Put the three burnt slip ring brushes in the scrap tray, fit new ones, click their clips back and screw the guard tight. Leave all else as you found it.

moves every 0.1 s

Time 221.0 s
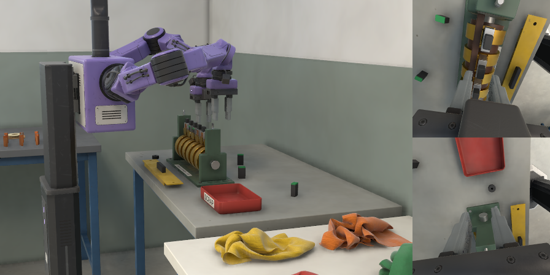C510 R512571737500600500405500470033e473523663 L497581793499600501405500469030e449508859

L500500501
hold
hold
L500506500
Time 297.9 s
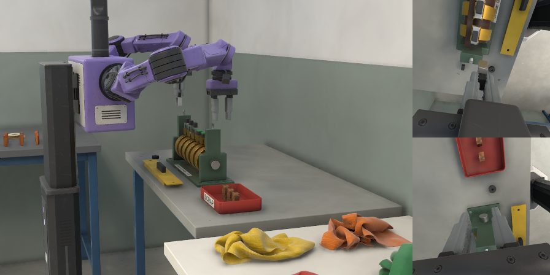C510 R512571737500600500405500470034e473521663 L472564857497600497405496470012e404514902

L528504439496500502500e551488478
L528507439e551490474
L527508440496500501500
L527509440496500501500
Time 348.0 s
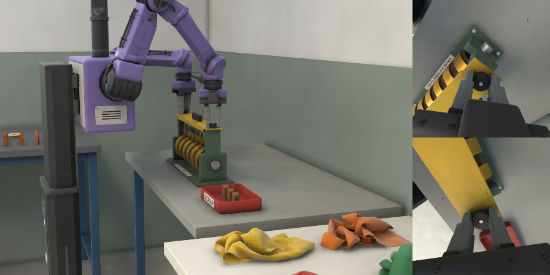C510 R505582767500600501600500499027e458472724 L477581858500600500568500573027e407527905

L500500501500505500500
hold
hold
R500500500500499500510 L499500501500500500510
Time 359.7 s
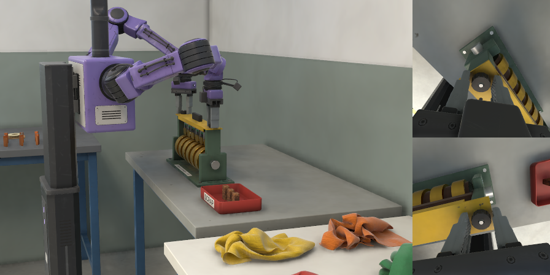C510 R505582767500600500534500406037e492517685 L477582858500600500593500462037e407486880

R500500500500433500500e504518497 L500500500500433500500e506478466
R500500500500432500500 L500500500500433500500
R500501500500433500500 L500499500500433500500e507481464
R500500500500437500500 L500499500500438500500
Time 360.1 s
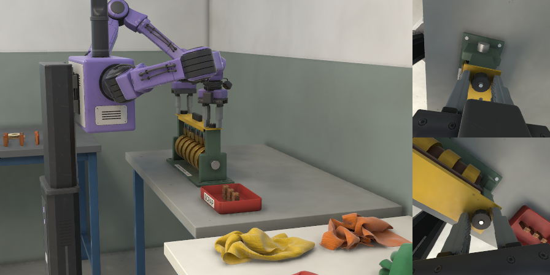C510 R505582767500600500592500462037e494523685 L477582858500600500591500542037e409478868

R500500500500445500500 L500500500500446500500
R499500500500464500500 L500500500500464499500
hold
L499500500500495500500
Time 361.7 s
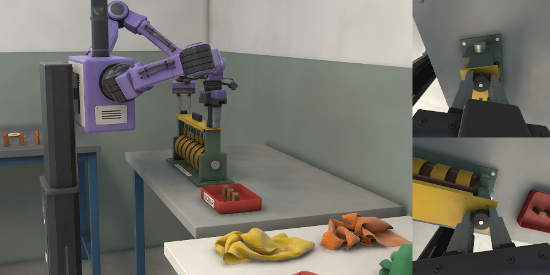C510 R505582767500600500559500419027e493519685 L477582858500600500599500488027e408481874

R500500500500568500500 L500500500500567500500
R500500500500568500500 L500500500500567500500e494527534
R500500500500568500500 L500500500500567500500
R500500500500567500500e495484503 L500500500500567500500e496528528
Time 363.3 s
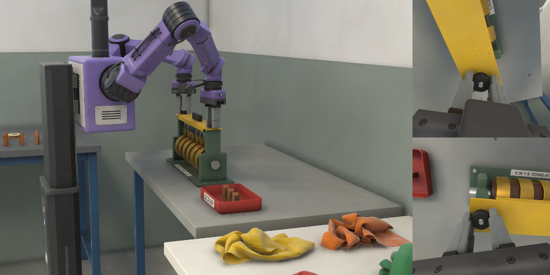C510 R505582767500600500455500589027e480491696 L477582858500600500404500528027e406514901

R500500500500568500500 L500500501500567500500
R500500500500568500500e480475524 L500500501500567500500e501517506
R500500500500568500500 L500500501500568500500
R500500500500567500500e477478528 L500500501500568500500
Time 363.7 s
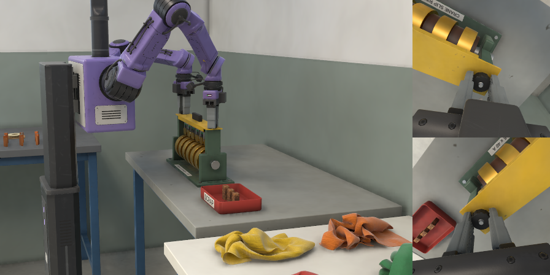C510 R505582767500600500536500593027e473482705 L477582858500600500455500589027e406519903

R500500500500567500500 L500500501500568500500
R500500500500567500500e475482531 L500500501500568500500
R500500500500566500500 L500500501500567500500
R500500500500562500500 L500500500500563500500
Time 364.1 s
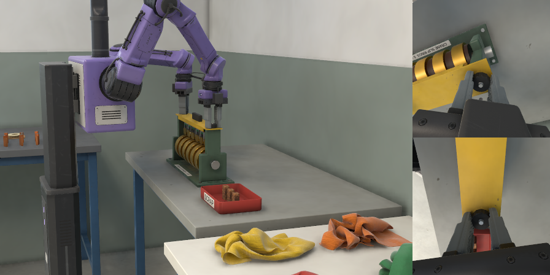C510 R505582767500600501592500538027e465475716 L477582858500600500534500594027e407524904

R500500500499555500500e480490528 L500500500500555499500e501512502
R500500500499538500500 L500500500500538500500
R500500501
R500500500500507500500
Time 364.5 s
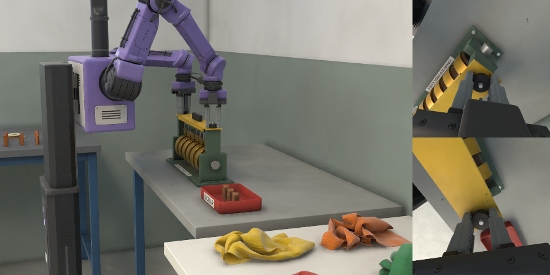C510 R505582767500600500600500499027e460472723 L476582858500600500569500573027e407527905

R500500500
hold
R500500500500501500517 L501500500500501500517
hold
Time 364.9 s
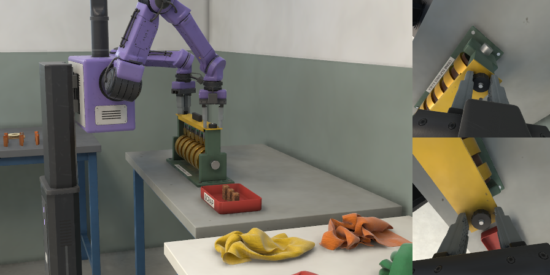C510 R505582767500600500600500498044e460472723 L476582858500600500569500572027e407527905

R500500500500501500500
hold
hold
hold
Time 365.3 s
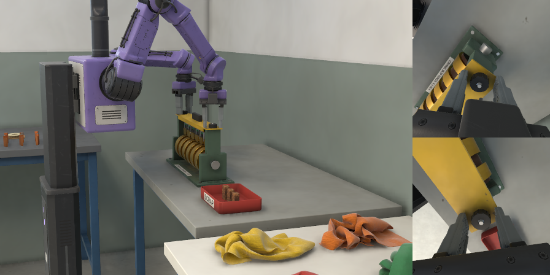C510 R505582767500600500600500497044e460472723 L477582859500600500569500572044e407527905

R500499500 L499499498
R500493500 L499493498
R500485500500499500500 L499485499
R499474498500496500500 L499474501500496499500
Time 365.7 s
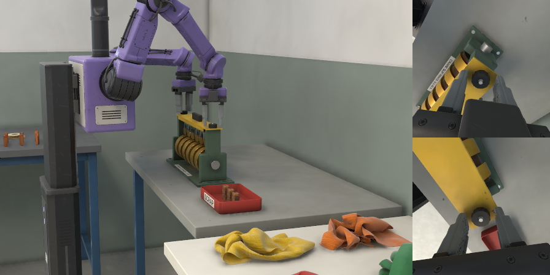C510 R505580767500600500600500497044e459472723 L477580858500600500570500572044e407526905

R497467496500490500500e497500463 L496467502500490500500
R493462490500476500500e512512433 L489462505500475500500
R492462483500462500500e524527415 L483462507500462500500
R492464478500454500500e524536419 L481464508500454500500
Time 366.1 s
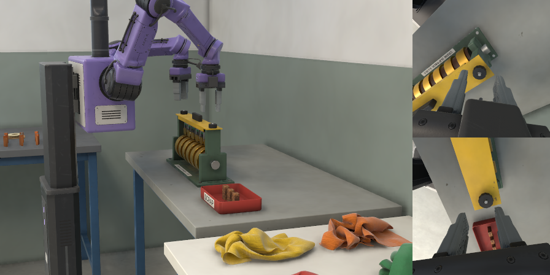C510 R503566764500600500596500529044e460475703 L473566860501600500543500590044e403520904

R493468478500454500500e519537434 L481467508500453500500
R493475484500462500500e513530455 L484475508500462501500
R494483490499473500500e508520473 L488483507500473501500
R497491495499485500500 L494492504500486501500
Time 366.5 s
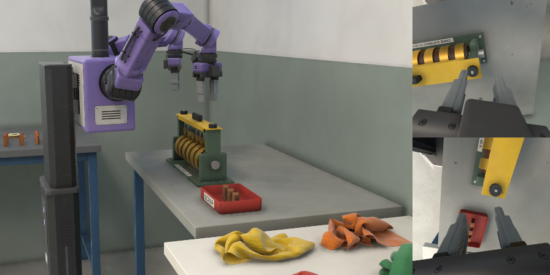C510 R500558758500600500575499567044e465486684 L467558863500600500501500600044e396516904

R499497498 L498497502
hold
L500500500
L500500500500500500500
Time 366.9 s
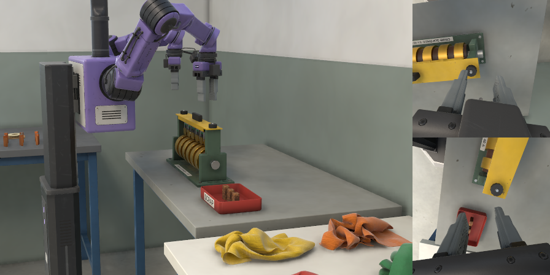C510 R500557758500600500573500569044e465487683 L467557863500600500499500600044e395515904

hold
hold
hold
hold
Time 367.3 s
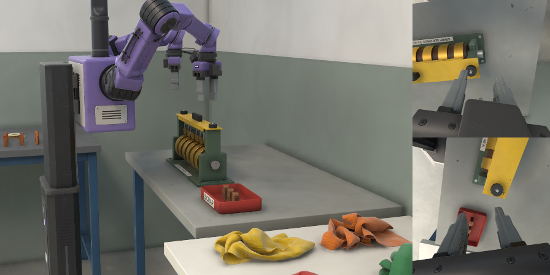C510 R500557758500600500573500569044e465487683 L467557863500600500499500600044e395515904

hold
hold
hold
hold
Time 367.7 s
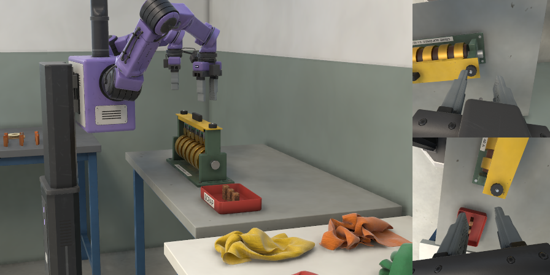C510 R500557758500600500573500569044e465487683 L467557863500600500499500600044e395515904

done
